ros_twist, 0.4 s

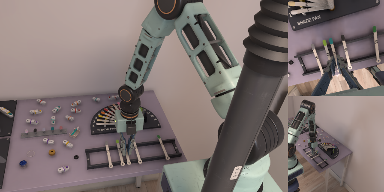R 393 188 817, 0 0 -100, -1 -100 0, 9. Base. Camera -345 382 1626, 77 -25 -58, -25 -96 9

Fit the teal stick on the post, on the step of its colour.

twist: {linear: {x: 0.046, y: -0.015, z: 0.131}, angular: {x: -0.01, y: 0.00, z: -0.19}}
gripper: {position: 0.000}
cmd_vel: {linear: {x: 0.000, y: 0.000}, angular: {z: 0.000}}
